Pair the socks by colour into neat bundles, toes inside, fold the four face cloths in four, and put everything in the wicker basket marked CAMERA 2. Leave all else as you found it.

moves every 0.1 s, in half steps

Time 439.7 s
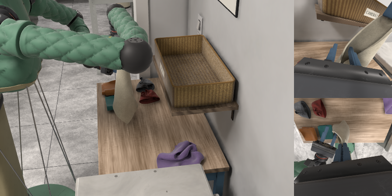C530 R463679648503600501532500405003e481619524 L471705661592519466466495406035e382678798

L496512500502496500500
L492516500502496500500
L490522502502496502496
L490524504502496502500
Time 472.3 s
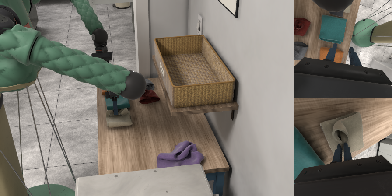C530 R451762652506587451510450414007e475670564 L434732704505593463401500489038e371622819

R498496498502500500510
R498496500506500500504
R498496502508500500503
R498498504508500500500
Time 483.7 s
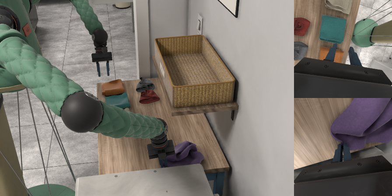C530 R508768552513599503599486508004e443636469 L434732704504593463401500489038e371622819

hold
R498500498
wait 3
R494496500500502500500 L500496496498498500500
R488492500502504500500 L500496494
R480484504502506500500 L500494490496496498500
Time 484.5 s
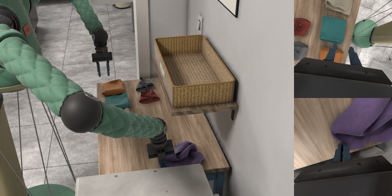C530 R507768552514599503599486506004e442636468 L434731704505592462401500488038e371622819

R476478506502506500500 L500492486496494496500
R476474508500506500500 L500492484494494496500
R474472508500506500500 L500494484494494496500
R474470512502506500500 L502492482494494496500
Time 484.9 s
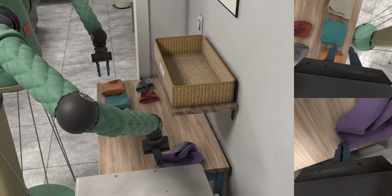C530 R502763554514599503599486502004e440635465 L434730701509591459401502484038e370623819

R472468514502508500500 L504490480494492496500
R474468514500510500500 L504490478494492494500
R472466514498512500500 L504492476492492494500
R470464516498516502500e506488502 L506492474490490492500
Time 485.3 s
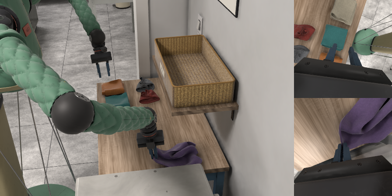C530 R497756557514599502599486495004e437633463 L436729696514588455403505478038e371624819

R470460520498520502500 L508490472490486492500
R468456524496520502500 L506490470488486492500
R468452526496520502500 L506490468486486490500
R468450528496522502500 L506490464486486490500
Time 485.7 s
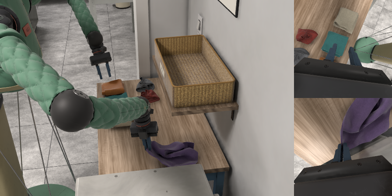C530 R491747562513599498597487481004e437631463 L438727690525583449406508468038e371628819

R466452526496522502500 L508488464488486492500
R468450528494522500500 L510488464488484492500
R470450530494520500500 L510490464488484490500
R470450530496520502500e526488522 L508490462488486490500
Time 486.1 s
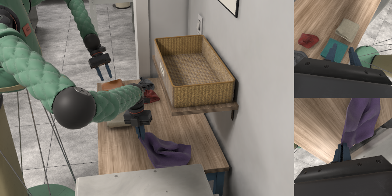C530 R484737568512599492593486467004e440629464 L440725683536576446411511457038e372634817

R472448530496522502500 L508488462488486490500
R476450530496522504500 L508488464488486490500
R476452532496522506500 L506490466486486490500
R478450532496524506500 L508488466486484490500e508544488
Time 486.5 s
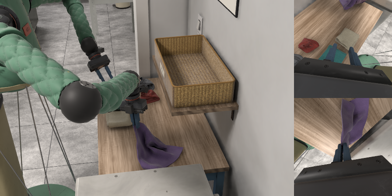C530 R479727575508599488587487453004e444627468 L442723675546568443416512446038e372643815

R476450532496524508500 L508488466486484490500
R476450534496524508500 L508488462486484490500
R478452534494522508500e536488534 L506488464488484490500
R480450534494522508500e536484534 L506488464488484490500
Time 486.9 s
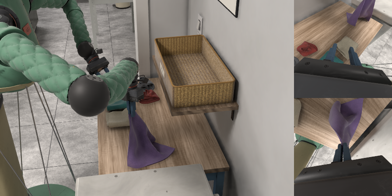C530 R474717582501599484578489439004e450625473 L445721668557559443424512436038e373653812

R480448534496524508500e532484532 L506488464486484490500
R480450534496524508500e530490532 L506488464486486490500
R482452532496524506500e530486534 L506488466488486490500
R486452534496524506500e530486534 L508488464488484490500
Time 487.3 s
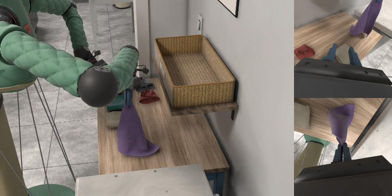C530 R471706590493598481567491427004e456621479 L447719660567550445432510427038e373665808

R488452532496522508500 L508488464486484490500
R490456530498520508500 L506488466488486490500
R492458530500518508500 L506488464488486492500
R494458528500518508500 L506488464490486492500
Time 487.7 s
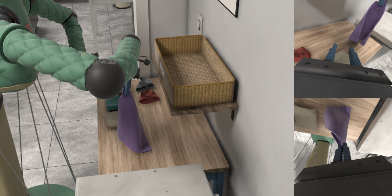C530 R469697597485597481556493418004e460618485 L449717653576540448441507419038e373678801

R494458528500516508500 L506490464490488492500e514552464
R494460528502516508500 L506490466490488492500e514550464
R494462526502516508500 L506490466490488492500e510552460
R494462526502516508500 L506488468490488492500e508552460
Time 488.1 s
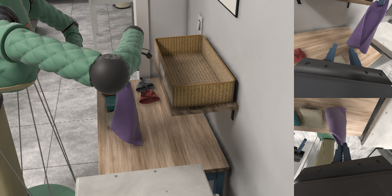C530 R468689603477596484546496411004e463616488 L451715646582532453449504414038e374690793

R494460528502516508500 L506488466490488492500e508552456
R494462526500518508500 L506490466490488492500e506552454
R494464524500516506500 L504490468490488492500e506548456
R494470520502514506500 L502492474492490494500
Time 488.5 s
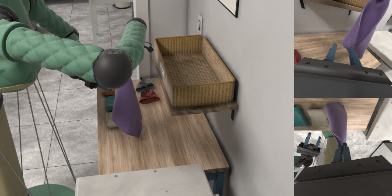C530 R468681608470595487536499407004e465614492 L452713639588524458457500410038e375701784

R496480514502510504500 L502494482494492496500
R498488508 L500494490
L498496496
L498498500500500498500
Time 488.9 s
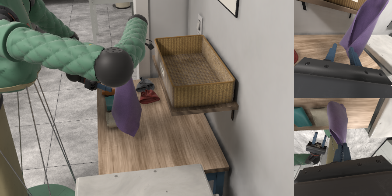C530 R467679610468594489532500405004e466613493 L453713637589521461460498408038e375705780

L498498500
hold
hold
hold
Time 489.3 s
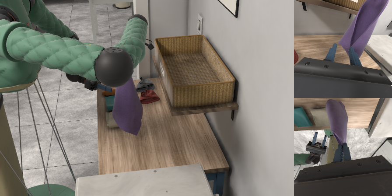C530 R467679610468594489532500405004e466613493 L453713637590521461460498408038e375705780

hold
hold
hold
hold
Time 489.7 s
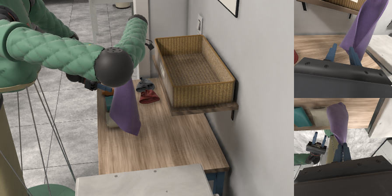C530 R467679610468594489532500405004e466613493 L453713637590521461460498408038e375705780

hold
hold
hold
hold
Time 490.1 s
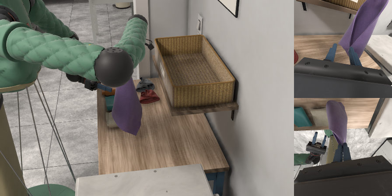C530 R467679610468594489532500405004e466613493 L453713637590521461460498408038e375705780

hold
hold
hold
hold
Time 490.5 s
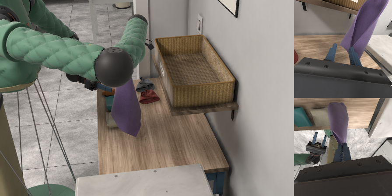C530 R467679610468594489532500405004e466613493 L453713637590521461460498408038e375705780

hold
hold
hold
hold
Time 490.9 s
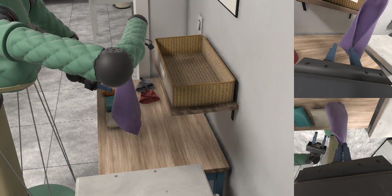C530 R467679610468594489532500405004e466613493 L453713637590521461460498408038e375705780

hold
hold
hold
hold
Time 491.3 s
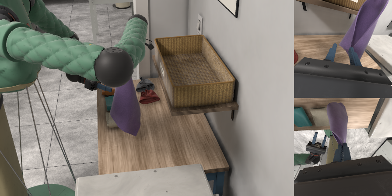C530 R467679610468594489532500405004e466613493 L453713637590521461460498408038e375705780

hold
hold
hold
hold
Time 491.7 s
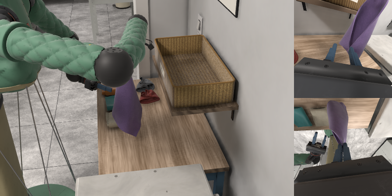C530 R467679610468594489532500405004e466613493 L453713637590521461460498408038e375705780

hold
hold
hold
hold
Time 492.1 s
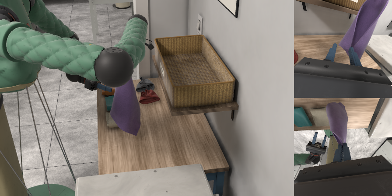C530 R467679610468594489532500405004e466613493 L453713637590521461460498408038e375705780

hold
hold
hold
hold
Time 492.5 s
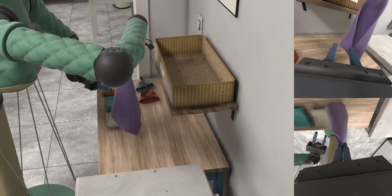C530 R467679610468594489532500405004e466613493 L453713637590521461460498408038e375705780

hold
hold
hold
hold
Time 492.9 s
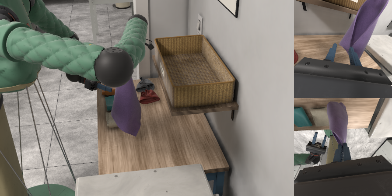C530 R467679610468594489532500405004e466613493 L453713637590521461460498408038e375705780

hold
hold
hold
hold
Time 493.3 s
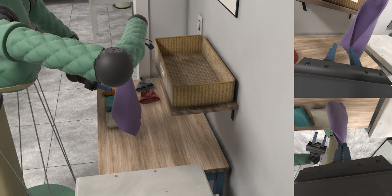C530 R467679610468594489532500405004e466613493 L453713637590521461460498408038e375705780

hold
hold
hold
hold
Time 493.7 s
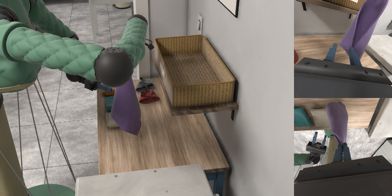C530 R467679610468594489532500405004e466613493 L453713637590521461460498408038e375705780

hold
hold
hold
hold
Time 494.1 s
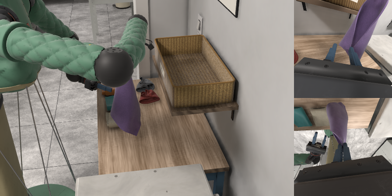C530 R467679610468594489532500405004e466613493 L453713637590521461460498408038e375705780

hold
hold
hold
hold
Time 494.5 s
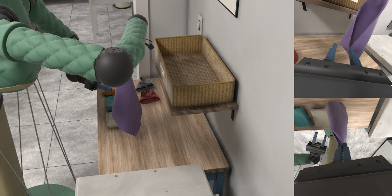C530 R467679610468594489532500405004e466613493 L453713637590521461460498408038e375705780

hold
hold
hold
hold
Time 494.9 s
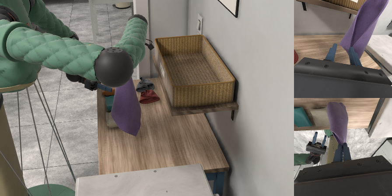C530 R467679610468594489532500405004e466613493 L453713637590521461460498408038e375705780

hold
hold
hold
hold
hold
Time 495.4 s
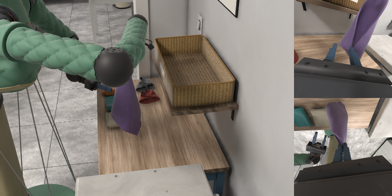C530 R467679610468594489532500405004e466613493 L453713637590521461460498408038e375705780

hold
hold
hold
hold
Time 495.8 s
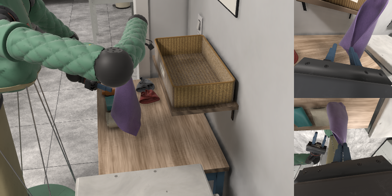C530 R467679610468594489532500405004e466613493 L453713637590521461460498408038e375705780

hold
hold
hold
hold
hold
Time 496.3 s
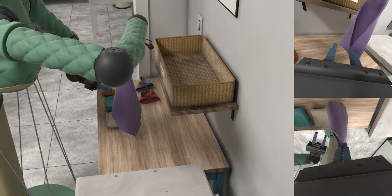C530 R467679610468594489532500405004e466613493 L453713637590521461460498408038e375705780

hold
hold
hold
hold
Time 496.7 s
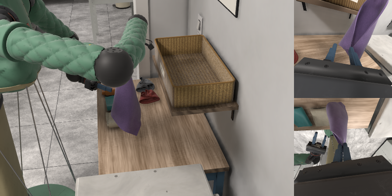C530 R467679610468594489532500405004e466613493 L453713637590521461460498408038e375705780

hold
hold
hold
hold
hold
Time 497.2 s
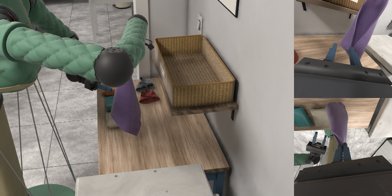C530 R467679610468594489532500405004e466613493 L453713637590521461460498408038e375705780

hold
hold
hold
hold
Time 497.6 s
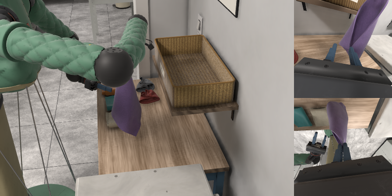C530 R467679610468594489532500405004e466613493 L453713637590521461460498408038e375705780

hold
hold
hold
hold
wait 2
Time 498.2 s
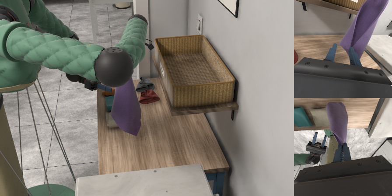C530 R467679610468594489532500405004e466613493 L453713637590521461460498408038e375705780

hold
hold
hold
L502488492498498500503
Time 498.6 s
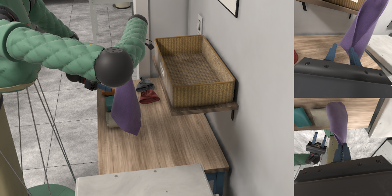C530 R467679610468594489532500405004e466613493 L453713636590521461460498408038e375705780

L508476482496496502500
L514464472494494502500
L518456466492492502500e542524454
L520456466492490502500e544524450
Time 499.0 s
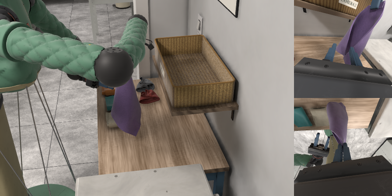C530 R467679610468594489532500405004e466613493 L457705631591520464465493407041e380710773

L522460468492490502500e538526450
L522468472492492502500e532524452
L520476478492492500500e526520460
L522486482494492500500e524516466
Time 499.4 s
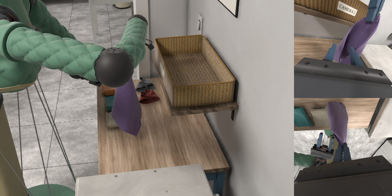C530 R467679610468594489532500405004e466613493 L462700625593519469471487405041e386715763

L524494486496494500500e524510472
L528498490498496500500e524504480
L532500490e524500482
L534502492500498500500e524498484
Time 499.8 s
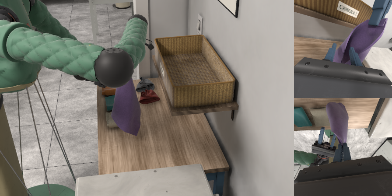C530 R467679610468594489532500405004e466613493 L469700622594519471474486405041e390717758

L530504492500498500500e522496486
L524506496500498500500e518498490
L518504498500498500497e514498492
L508506500502496500500e508502490
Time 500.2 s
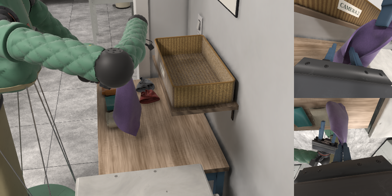C530 R467679610468594489532500405004e466613492 L474701621594519473476486404038e393717755

L500508502502494500493e502504488
L494516502502494500500
L490520504502492500497
L486524504502492502500
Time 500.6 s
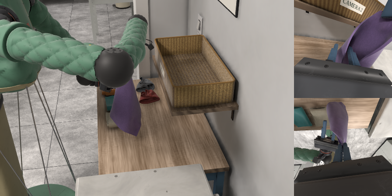C530 R467679610468594489532500405004e466613492 L473705621596520479481488403031e391720753

L486526506502492502496
L486528506502492502500e490510492
L486528506502492502500
L488524504502492502497
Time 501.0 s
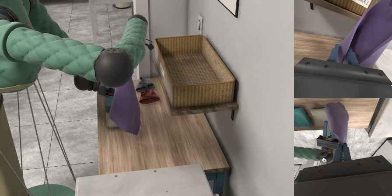C530 R467679610468594489532500405004e466613492 L471712622596522484487489402024e388722751

L488524502502494502500
L488522502502494502500
L490522504502494502497
L490522504502492502500e496506490
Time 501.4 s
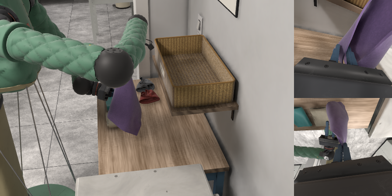C530 R467679610468594489532500405004e466613493 L469717623597524489491490401021e384725748

L490522504502492502500
L492522502502494502500
L492522502502494502500
L492516502502494502500
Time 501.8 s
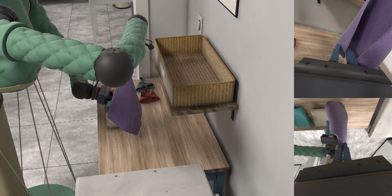C530 R467679610468594489532500405004e466613493 L467722623597526494496492400021e382727746

L494510502
hold
hold
L498498502
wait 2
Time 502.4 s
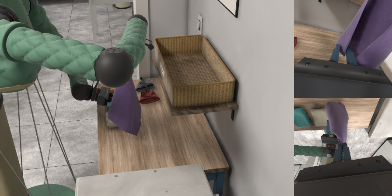C530 R467679610468594489532500405004e466613493 L467723623596526495497492400021e381728745

hold
hold
L496496504
hold
L498498504
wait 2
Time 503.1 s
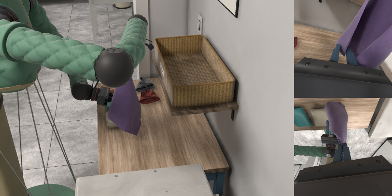C530 R467679610468594489532500405004e466613493 L467723623596526495497492400021e381728746

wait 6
L498498502500500500497
hold
hold
hold
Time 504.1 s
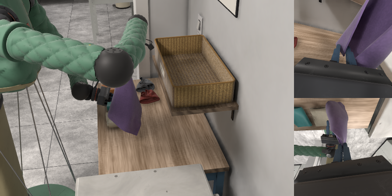C530 R467679610468594489532500405004e466613493 L467723623596526495497492400018e381728746

L498496500500500500492
hold
hold
L498498502
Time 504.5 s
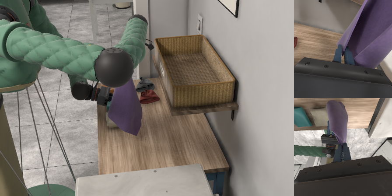C530 R467679610468594489532500405004e466613493 L467723623596526495497492400010e381728745

L498498502500500500495
L498496502500500500495
L498496502
hold
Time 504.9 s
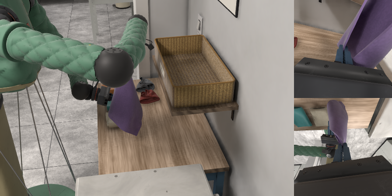C530 R467679610468594489532500405004e466613493 L467723623596526495497492400003e381728745

hold
hold
hold
hold
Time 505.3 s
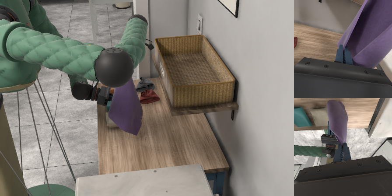C530 R467679610468594489532500405004e466613493 L467723623596526495497492400003e381728745

hold
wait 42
L498496502
hold
L498494502
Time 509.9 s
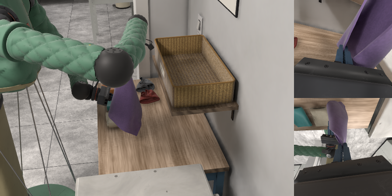C530 R467679610468594489532500405004e466613493 L467723623596526495497492400003e381728745

hold
hold
hold
hold
